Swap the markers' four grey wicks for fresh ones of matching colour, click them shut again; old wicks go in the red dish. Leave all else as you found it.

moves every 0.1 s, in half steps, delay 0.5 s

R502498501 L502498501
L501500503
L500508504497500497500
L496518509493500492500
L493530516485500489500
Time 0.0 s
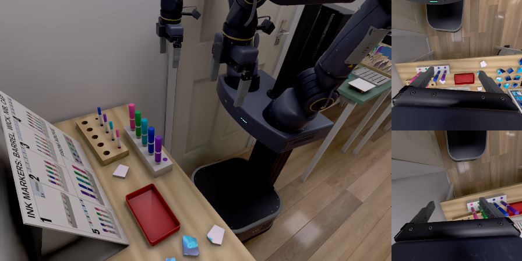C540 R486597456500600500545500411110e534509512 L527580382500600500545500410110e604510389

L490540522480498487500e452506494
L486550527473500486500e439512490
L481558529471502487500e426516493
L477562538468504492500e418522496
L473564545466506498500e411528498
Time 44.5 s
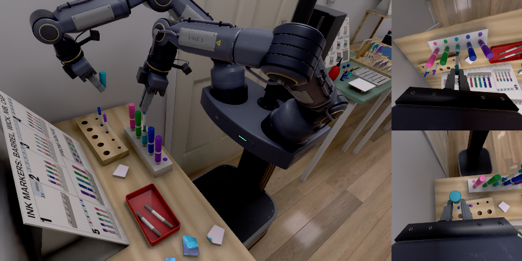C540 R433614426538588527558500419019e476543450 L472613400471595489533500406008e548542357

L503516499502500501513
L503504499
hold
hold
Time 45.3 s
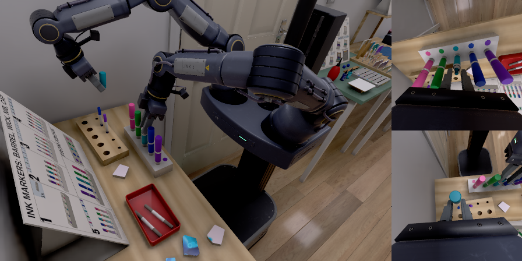C540 R433614426538588527558500419019e476543450 L472633400471595490533500406021e543550356

R593498434504500495500 L515474505493496510500
R601496431504500495500 L528454506488492521500
R603496432502500495500 L537466506481488533500e525446522
R602498429503500493500 L546490501476482544500e512454536
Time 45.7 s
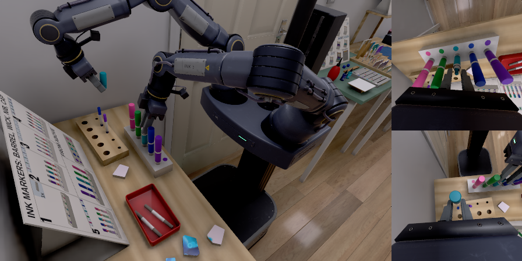C540 R434614425538588527558500419019e476542450 L472633400471595490533500406021e543550356

R583504441 L552518492477480547500e492476542
R567510453502500495500 L557534486479478547507e468504547
R541522472 L550536487480476544500
R518532488 L536528492486478537500
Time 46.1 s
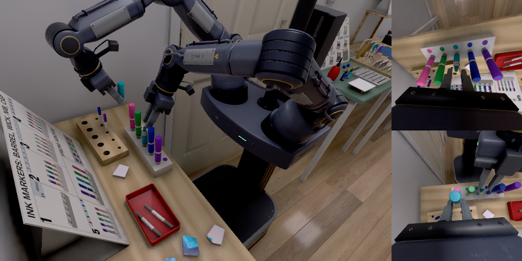C540 R454614411541586530558501419019e483537445 L475627401461590483537498407021e546544358

R504522500 L521514496492486523500
hold
hold
hold
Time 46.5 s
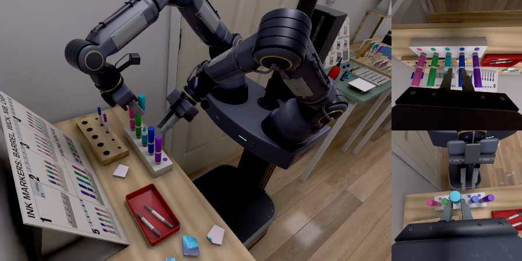C540 R471617399544584532559500419019e489536437 L488633399437565458553498415026e542540369

hold
hold
hold
L502500501
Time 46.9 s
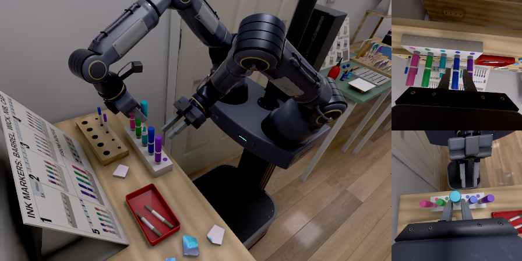C540 R472620399545584532558500419019e489537437 L490634398433557452558500419028e537544374

R502502501e504504491
R504520502
R505538502
R503548503
R501550503
R502542501
R502530501
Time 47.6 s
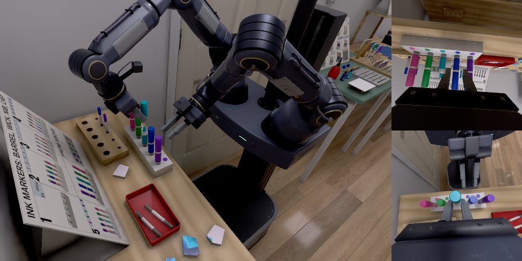C540 R472620399545584532558500419019e489537436 L490635398433557452558500419028e537544374

R502522501 L502498501
R502516501
R502508501
R503502499
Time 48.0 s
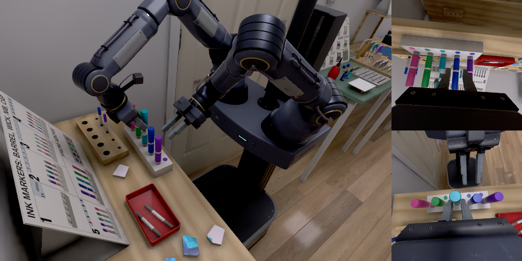C540 R472630399545583532559500419019e487541434 L490635398433557452558500419028e537544374

hold
hold
R502502501
R502508501
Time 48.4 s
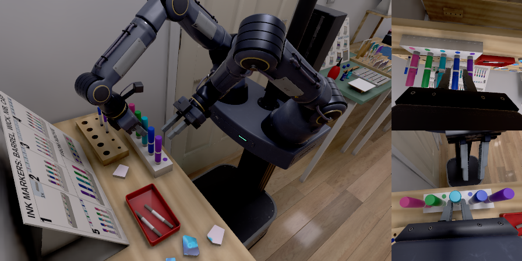C540 R472636399545584532558500419019e486543433 L490635398433557452558500419028e537544374

R502510501
R502510501
R502510501
hold
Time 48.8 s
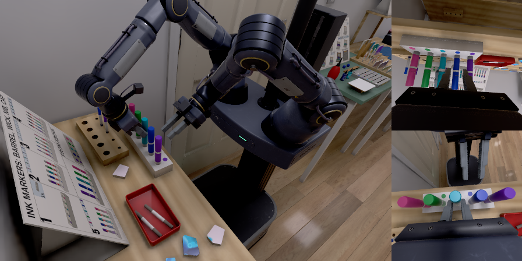C540 R472636399545584532558500419019e486544432 L490635398433557452558500419028e537544374

R501506503
R503500503499500502515
R504500502499500502509
R502500501
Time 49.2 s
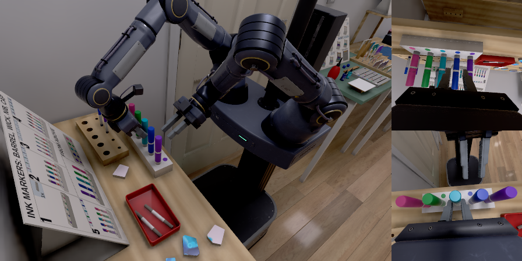C540 R472637399545583532559500419019e486545432 L490635398433557452558500419028e537544374

hold
hold
hold
hold
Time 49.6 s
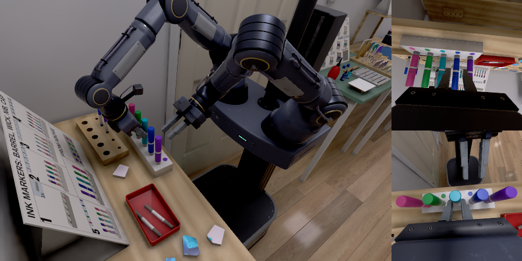C540 R472637399545583532559500419019e486545432 L490635398433557452558500419028e537544374

hold
R502494501
R502466501
R504436502
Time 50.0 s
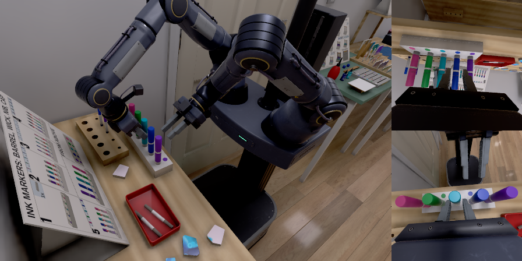C540 R472637399545583532559500419028e486545432 L490635398433557452558500419028e537544374

R505416498
R509414491
R523440469
R535470450
R533502456502500501500
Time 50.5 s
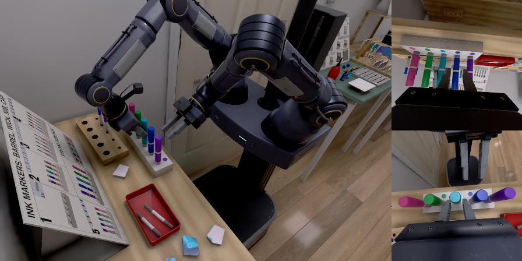C540 R472634399545584532559500419028e486543433 L490635398433557452558500419028e537544374

R520518474
R511516490
hold
hold
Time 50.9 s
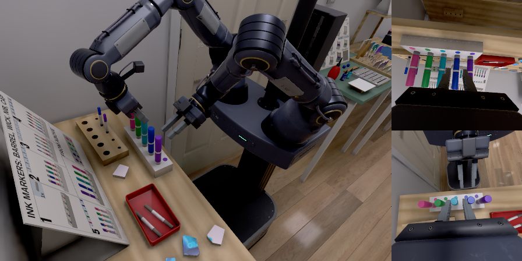C540 R475618395544584532558500419028e491537433 L490635398433557452558500419028e537544374

hold
hold
hold
hold
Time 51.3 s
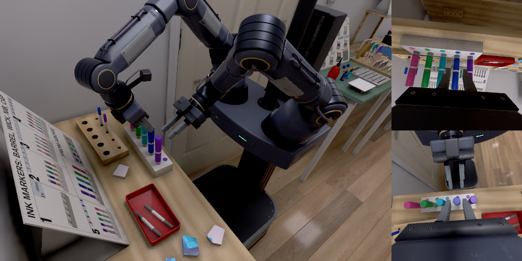C540 R478620390544584533558501419028e492539431 L490635398433557452558500419028e537544374

hold
hold
R501498503
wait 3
R502524501497502501500 L482514487
R502550501 L463528475
R502562501 L460532471
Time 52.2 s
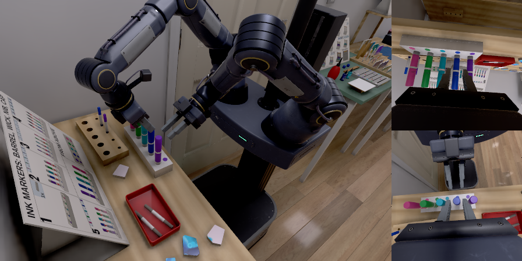C540 R478620390544584532558501419028e492539431 L490635398433557452558500419028e537544374

R502558501 L466528474
R502546501 L469528477
R502534501 L470526478
R502516501 L483514488
hold
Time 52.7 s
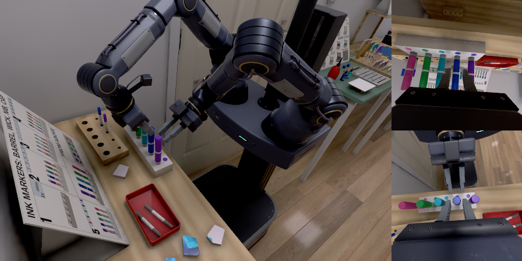C540 R478625390544584531558500418028e491541430 L486638395434557452559500419028e536547372

hold
R502498501500500500472 L502498501500500500472
hold
hold
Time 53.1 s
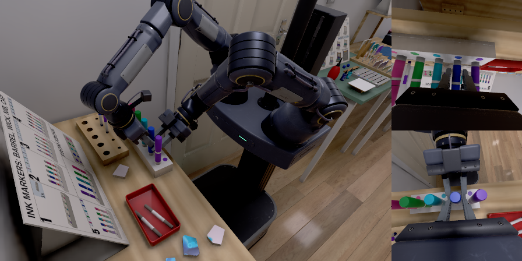C540 R478636390544584531558500418028e489545428 L478644390434557452559500419028e534552370

hold
hold
hold
hold
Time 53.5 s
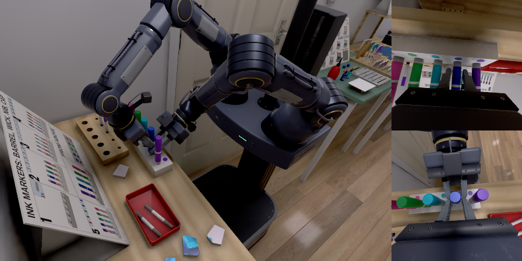C540 R478637390544584531558500418028e489546428 L477645389434557452559500419028e534552369

hold
hold
hold
L501498503
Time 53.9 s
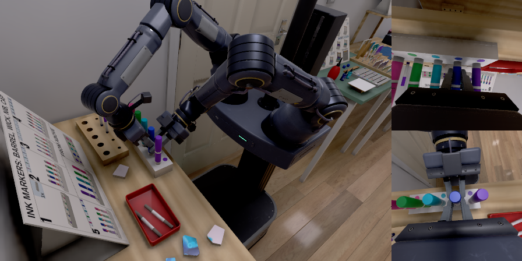C540 R478637390544584531558500418019e489546428 L477645389434557452558500419019e534552369

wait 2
R503488499
R503478499
R504468502
R502462501
